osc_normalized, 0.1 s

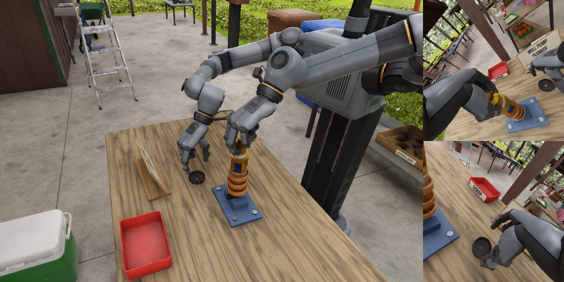R 630 -61 68, -3 10 -99, 99 13 -2, 45, tips 17 4 124, 27 88 125, 6 44 75, -13 41 66. L 582 101 221, -1 1 -100, -100 -2 1, 24, tips 17 -27 123, 25 -68 125, 6 -67 125, -14 -43 56. Base. Camera 947 519 625, -45 -68 -58, -84 54 1

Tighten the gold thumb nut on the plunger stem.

[0.000, 0.000, 0.000, 0.000, 0.000, 0.000, 0.06, 0.000, 0.000, 0.000, 0.000, 0.000, 0.000, 0.000, 0.000, 0.000, 0.000, 0.000, 0.000, 0.000, 0.004, 0.001, 0.000, 0.003, -0.242, 0.82, 0.000, -0.006, -0.001, 0.000, 0.000, 0.000, 0.000, 0.000, 0.000, 0.000, 0.000, 0.000, 0.000, 0.000, 0.000]
